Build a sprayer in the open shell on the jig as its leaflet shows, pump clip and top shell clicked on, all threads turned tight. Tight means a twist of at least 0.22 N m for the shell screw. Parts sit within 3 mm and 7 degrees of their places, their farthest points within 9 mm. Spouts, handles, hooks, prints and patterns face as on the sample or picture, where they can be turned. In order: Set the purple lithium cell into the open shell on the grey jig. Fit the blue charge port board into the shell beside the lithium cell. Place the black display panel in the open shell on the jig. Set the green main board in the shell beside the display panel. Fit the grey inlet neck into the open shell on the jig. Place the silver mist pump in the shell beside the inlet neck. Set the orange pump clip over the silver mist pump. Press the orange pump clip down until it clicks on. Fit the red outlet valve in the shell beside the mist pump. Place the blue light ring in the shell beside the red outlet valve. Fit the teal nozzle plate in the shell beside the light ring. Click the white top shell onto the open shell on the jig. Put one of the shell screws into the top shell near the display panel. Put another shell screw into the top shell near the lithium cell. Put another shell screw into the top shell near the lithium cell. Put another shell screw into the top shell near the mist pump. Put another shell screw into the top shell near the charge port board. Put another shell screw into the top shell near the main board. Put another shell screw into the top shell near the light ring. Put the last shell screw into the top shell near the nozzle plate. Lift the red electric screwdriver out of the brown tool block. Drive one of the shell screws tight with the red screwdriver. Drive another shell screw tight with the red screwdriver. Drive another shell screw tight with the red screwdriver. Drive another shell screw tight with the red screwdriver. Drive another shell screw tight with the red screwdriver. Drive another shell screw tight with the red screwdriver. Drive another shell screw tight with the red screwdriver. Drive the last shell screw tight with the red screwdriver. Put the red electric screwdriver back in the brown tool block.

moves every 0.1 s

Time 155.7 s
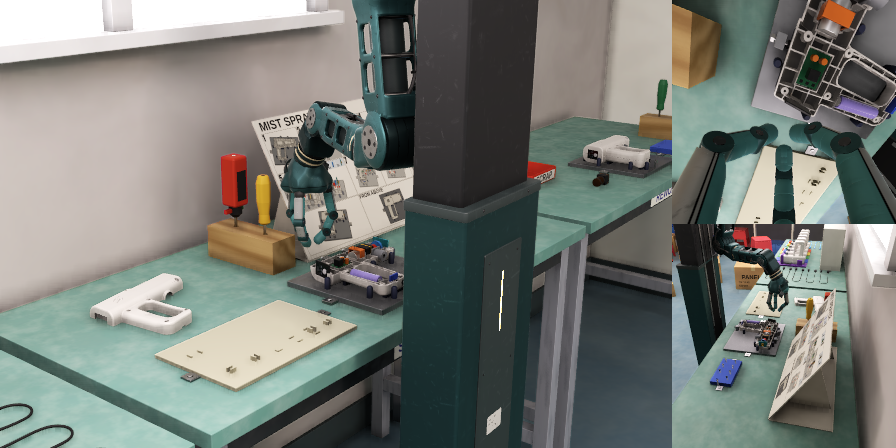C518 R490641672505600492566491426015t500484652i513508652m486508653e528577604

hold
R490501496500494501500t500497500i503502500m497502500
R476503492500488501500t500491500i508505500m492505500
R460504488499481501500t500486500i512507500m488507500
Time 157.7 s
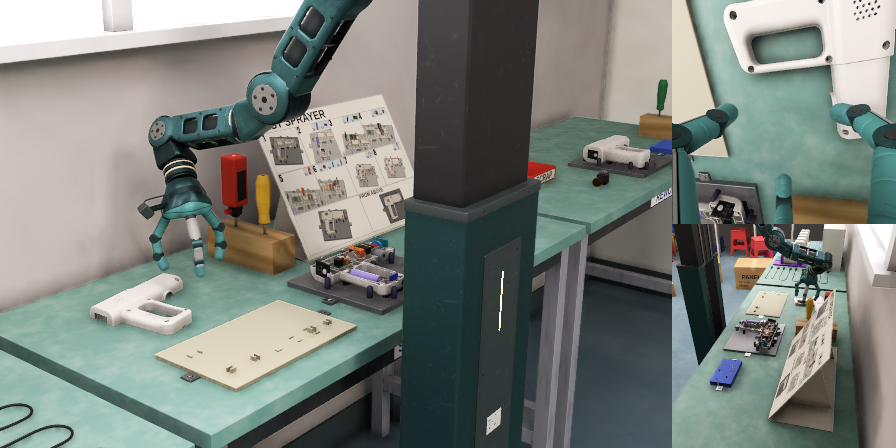C518 R436647653511599493458511590103t500440653i552530652m448530653e476565645

R483501493496447506500
R485501493497447507500
R485501494498447507500
R485502494499447506500
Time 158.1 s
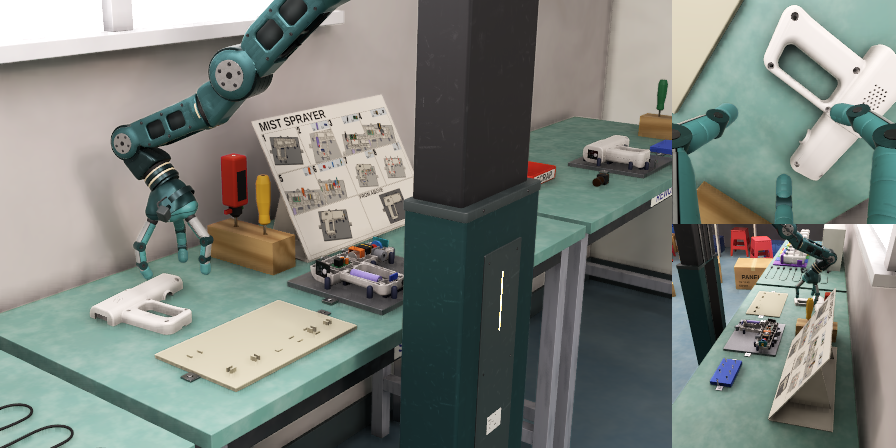C518 R429647651506600495407508537104t500440653i552530652m448530653e462556642

R485502494499447505500
R485502495499447505500
R486502495499447504500
R486502495500446503500
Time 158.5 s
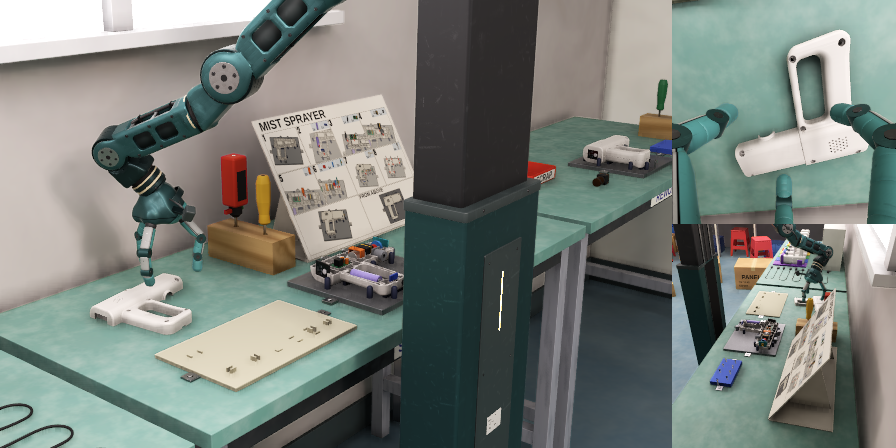C518 R423648649502600497407501463104t500440653i552530652m448530653e461557634

R486501495501446503500
R487502495500446503500
R488502495500447502500
R488501496501447501500
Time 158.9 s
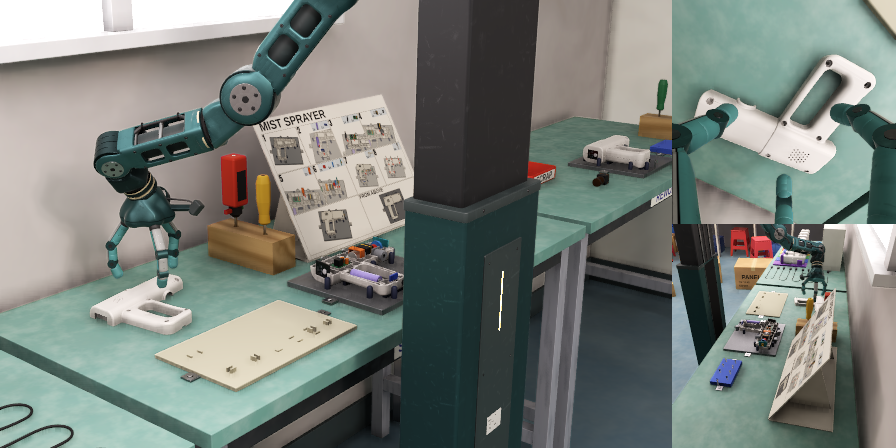C518 R417649646501600498458498409104t500440653i552530652m448530653e470565627

R488501496501446501500
R488502495500446501500
R488502495500446502500
R488502496500447502500
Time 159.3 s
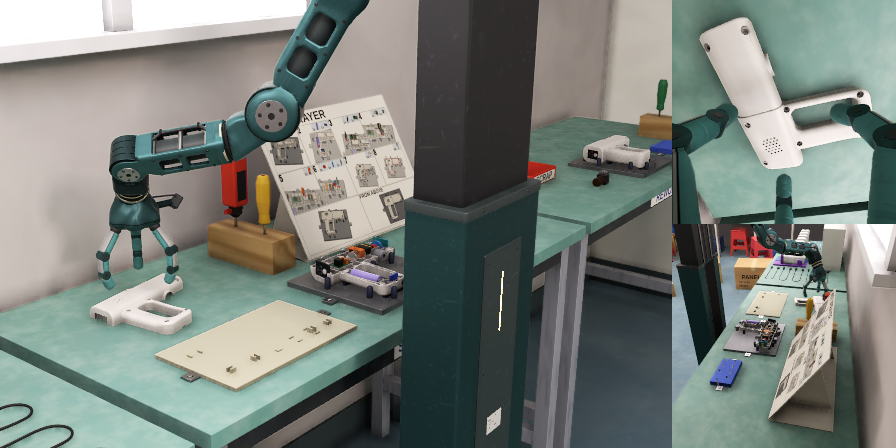C518 R412649644501600499533499406104t500440653i552530652m448530653e480571625

R489501497500450501500
R490501497500454501500
R491501498500460501500
R495501499500475501500
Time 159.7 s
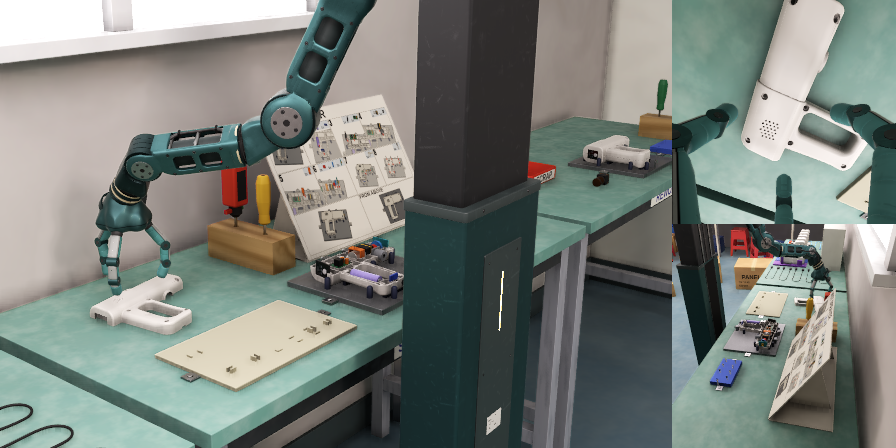C518 R408650643501600500584499445104t500440653i552530652m448530653e485573627

R498500500500490501500
hold
hold
hold
